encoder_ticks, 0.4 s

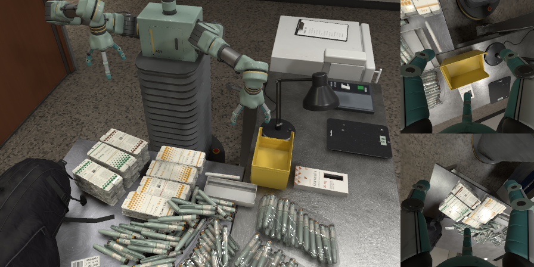R joints 123 32 -87 98 -107 132 113, 430 -141 1191, 0 0 -100, 0 100 0, 142, tips 0 -82 147, 71 41 147, -71 41 147. L joints 118 1 112 63 4 118 100, 483 458 1091, -26 -7 -96, -92 -29 27, 131, tips 0 74 147, 64 -37 147, -64 -37 147. Torso joints 343. Camera 1561 576 1995, -70 -21 -68, -25 97 -3
3444,2411,1053,3167,827,3551,3332,142,0,-82,147,71,41,147,-71,41,147,3394,2064,3326,2768,2098,3392,3187,131,0,74,147,64,-37,147,-64,-37,147,343

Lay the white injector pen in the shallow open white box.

3443,2411,1054,3168,826,3550,3334,142,0,-82,147,71,41,147,-71,41,147,3343,1936,3356,2924,2387,3131,3179,132,0,74,147,64,-37,147,-64,-37,147,344
